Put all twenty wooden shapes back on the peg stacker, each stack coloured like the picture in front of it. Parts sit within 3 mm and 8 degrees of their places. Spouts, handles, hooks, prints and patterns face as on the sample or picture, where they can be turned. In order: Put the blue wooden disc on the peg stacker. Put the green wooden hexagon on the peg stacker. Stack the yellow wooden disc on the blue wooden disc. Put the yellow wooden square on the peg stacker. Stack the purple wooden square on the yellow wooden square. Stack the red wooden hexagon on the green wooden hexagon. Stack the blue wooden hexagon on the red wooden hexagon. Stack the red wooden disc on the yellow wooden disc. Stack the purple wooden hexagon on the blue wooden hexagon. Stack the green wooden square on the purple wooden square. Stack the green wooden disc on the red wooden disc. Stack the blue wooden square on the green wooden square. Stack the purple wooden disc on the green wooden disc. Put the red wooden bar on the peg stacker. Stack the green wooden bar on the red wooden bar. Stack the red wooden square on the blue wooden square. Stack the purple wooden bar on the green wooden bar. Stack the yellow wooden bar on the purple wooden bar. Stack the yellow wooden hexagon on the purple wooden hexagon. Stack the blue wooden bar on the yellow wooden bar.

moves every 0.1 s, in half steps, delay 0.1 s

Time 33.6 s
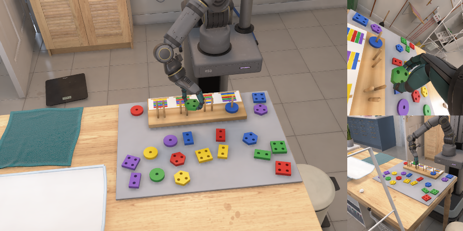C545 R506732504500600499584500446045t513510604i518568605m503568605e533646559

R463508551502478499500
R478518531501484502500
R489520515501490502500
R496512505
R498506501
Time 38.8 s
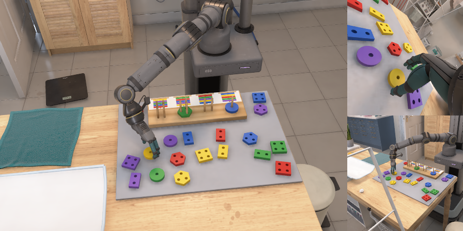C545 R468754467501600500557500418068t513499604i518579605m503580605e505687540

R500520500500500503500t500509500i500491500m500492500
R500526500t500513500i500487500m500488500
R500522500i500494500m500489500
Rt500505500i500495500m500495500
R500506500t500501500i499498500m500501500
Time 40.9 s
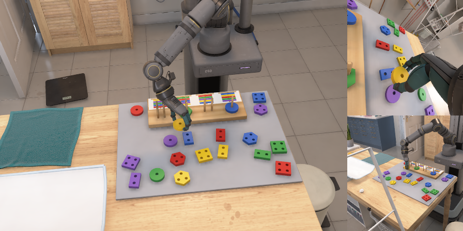C545 R498740486500600500573500431046t513510604i518568605m503568605e529657547

R609472572502480499500
R609474572503480500500
R609476572503478500500
R608478570502478499500
R604484568502480499500
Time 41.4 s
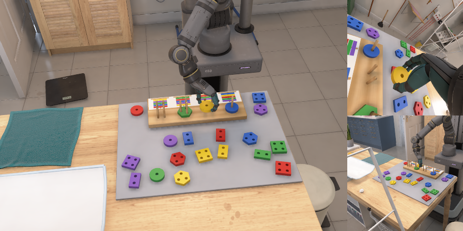C545 R523734502500600500582500443046t513510604i518568605m503568605e538642565

R596490564502482499500
R579500554502484499500
R562506541500488500500
R540512525500492500500
R522514514500494500500
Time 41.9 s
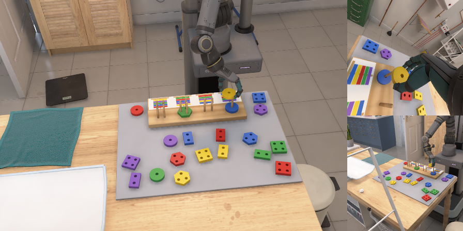C545 R543733515500600500589500455046t513510604i518568605m503568605e536635581

hold
R503504500502498499500
hold
R499500498
hold
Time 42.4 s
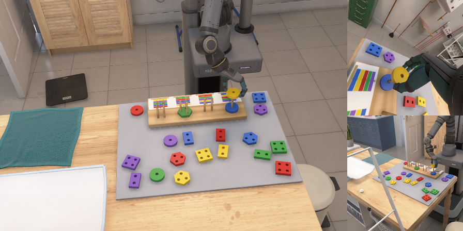C545 R546735517500600500590500457046t513510604i518568605m503568605e537635581

hold
R497502500498500501500
R497504500
R497510500497500500500
R499518498
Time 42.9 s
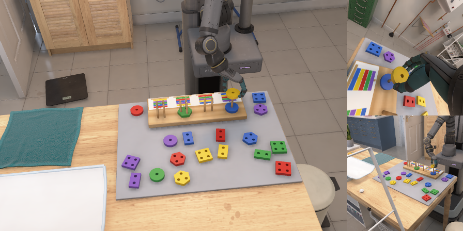C545 R546735517500600500590500457046t513510604i518568605m503568605e537635581

R499526498
R499532498
R498542501
R500548500
R500548500e525520457
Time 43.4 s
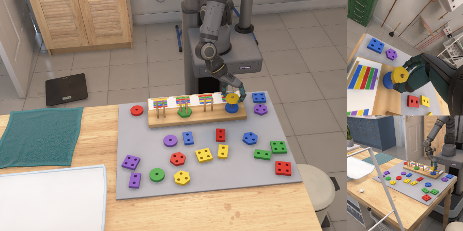C545 R546742517500600499590499457046t513510604i518568605m503568605e539637576

R499544498
R499532498
R499522498
hold
hold
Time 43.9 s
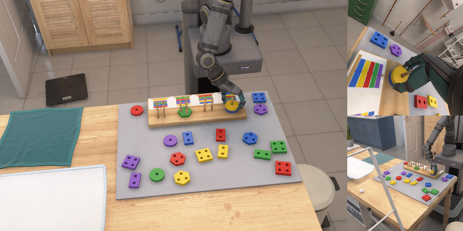C545 R546750517500600499590499457046t513510604i518568605m503568605e543641568

hold
Rt500511499i499492499m500497500
R498500501t500504500i500497500m500499500
Rt500499500i500501500m500501500
R500498500t500499500i500501500m500501500
R499490498t500498500i500502500m500502500
R499478498501500502500t500498500i500502500m500503500
R499454498t500494500i500506500m500506500
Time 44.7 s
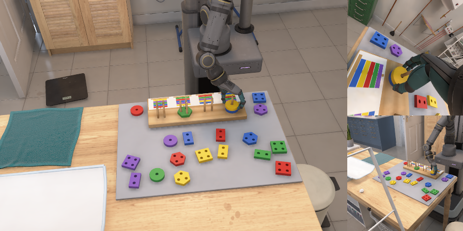C545 R546749517500600499590500457050t513507604i518570605m503570605e543641568

R496434495501502502500t500492500i500508500m500508500
R486434473500512500500
R470450445500524500500t500497500
R458478422502536499500t500499500
R450500408502540499500
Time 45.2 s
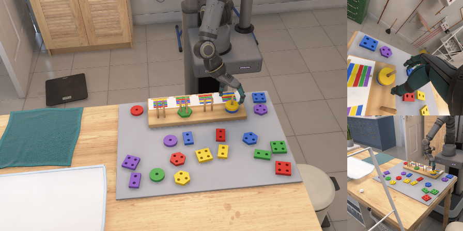C545 R542737511499600500586500449066t513500604i518578605m503578605e540637576

R448516402500542500500
R447524400500542500500
R447528403498544501500
R447530403498544501500e514550431
R447532403498544501500
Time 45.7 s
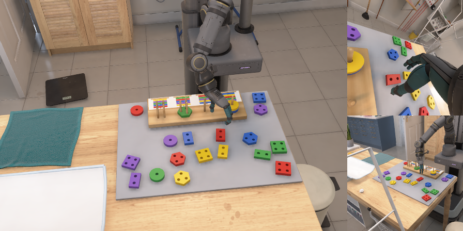C545 R531741490499600501565501424066t513500604i518579605m503578605e543645561

R448534404498542501500
R451536409497540500500
R453536415497538500500
R461534429497534500500
R469532443500528500500
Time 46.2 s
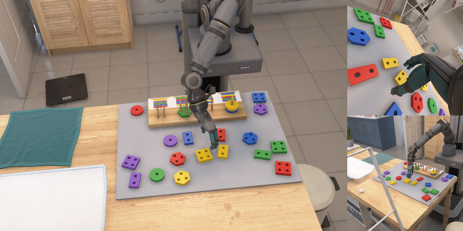C545 R520749470500600501539501408066t513500604i518579605m503578605e543657547

R479528461498520501500
R487522475498514501500
R493514487
R498506497500504500500
hold
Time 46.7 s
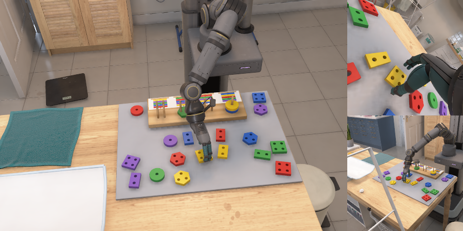C545 R516754463499600501527501404066t513500604i518579605m503578605e542664542

hold
hold
R500510500t500506500i500494500m501494500
R500522500497500500500t500512500i500488500m501489500
R500526500t500512500i500488500m500488500
R500522500t500503500i499498500m500499500
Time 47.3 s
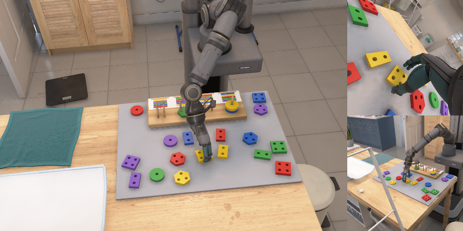C545 R516756463500600500526500404056t513504604i518573605m504574605e542665541

R500514500t500507500i499496500m500498500
hold
Rt500508500i500494500
Rt501509499i500493499m500496499
Rt501511499
R499498498t501512498i500492499m500495499
R497488500t501513498i500491499
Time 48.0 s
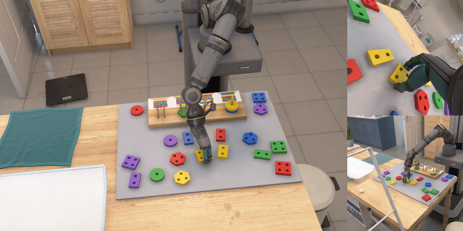C545 R516759463500600500526500404046t513510605i518568605m504569605e542667541

R497474502e507490507
R486458518502502499500
R470450537502506499500
R452444560502508499500
R438444575500510500500
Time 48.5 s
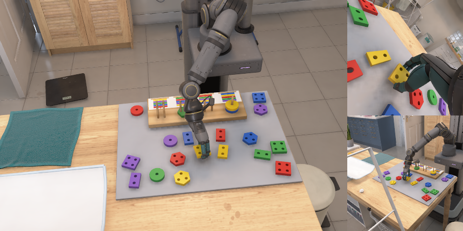C545 R514753466500600500525500403045t513511604i518568605m504569605e542663543

R431446582500510500500
R429448586500508500500
R427452587502508499500e481454546
R426456588502510499500e482460543
R426460588502510499500
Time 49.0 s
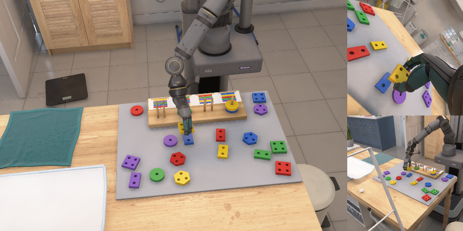C545 R499741484500600499518499402045t513511604i518568605m504569605e538650554

R426464588501510502500
R429470586501508502500
R433478581503508500500
R443488568502506499500
R456500552502506499500
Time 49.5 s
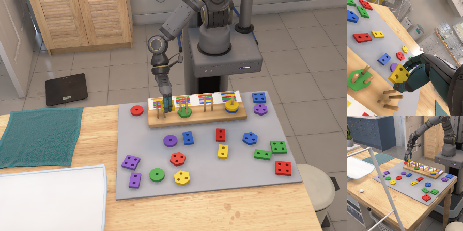C545 R483733503500600500511500401045t513511604i518568605m504569605e533643563

R472508533500504500500
R483514517
Rt500514498
R498506501
hold
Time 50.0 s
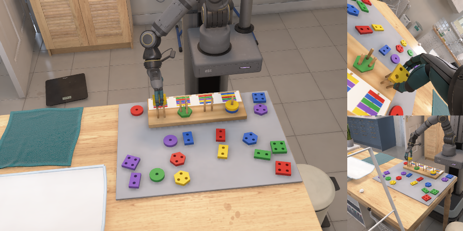C545 R477734511500600500508500400045t513511604i518568605m504569605e530643564

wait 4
R502500499
hold
hold
hold
R499502498500502500500
R499504498
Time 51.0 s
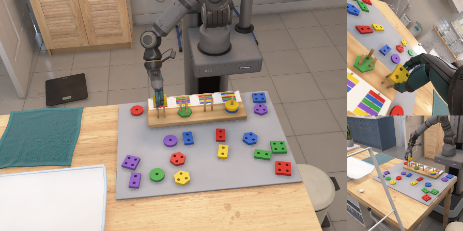C545 R477735511500600500508500400045t512511604i518568605m504569605e530642564

R499512498
R500518500
R500530500e499514478
R500538500
R500550500
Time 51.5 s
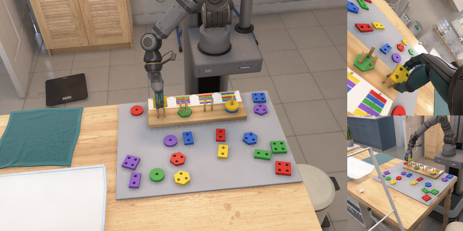C545 R477738511500600500507500400045t512511604i518568605m504569605e529644562

R500558500
R500560500
R500554500
R500540500
R500526500
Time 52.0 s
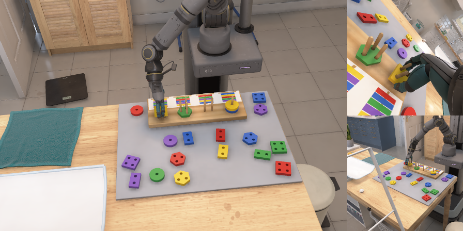C545 R477750511500600500507500400045t512511604i518568605m504569605e527650554

hold
R499504498
Rt502514498
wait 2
Rt500507500i500495500m500497500
R500500500t499500500i500499500m500499500
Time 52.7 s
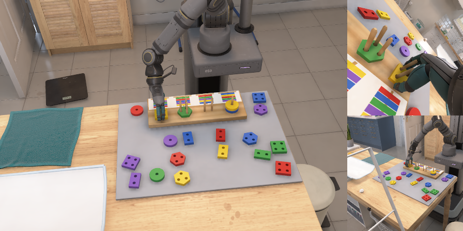C545 R477753511500600500507500400047t512509604i518569605m504569605e525652553

Rt500499500i500501500m500501500
R500498500t500499500i500502500m500502500
R500490500t500499500i500503500m500503500
R500476500t500498500i500503500m500503500
R500450497t500492500i500508500m500508500
R500422497500502500500t500492500e523462542
R497396492500506500500e529454558
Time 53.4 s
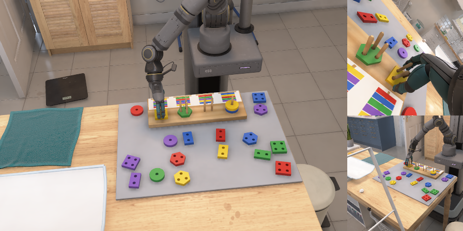C545 R477748511500600500507500400058t512504604i518575605m504575605e526649555

R493384483500510500500e529458560
R478400452500516500500
R462428421500520500500
R451472395500522500500
R448508384500522500500
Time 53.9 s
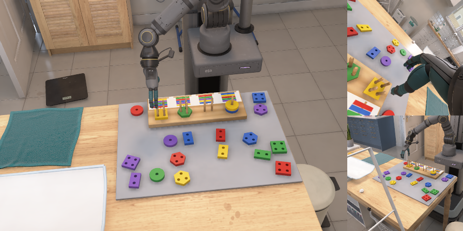C545 R473727502500600500497500400066t512500604i518578605m504579605e532643562

R447538383500522500500
R447554386500522500500
R449566389498522501500e463598425
R452572394498522501500e460606435
R456576401497520500500e458608449
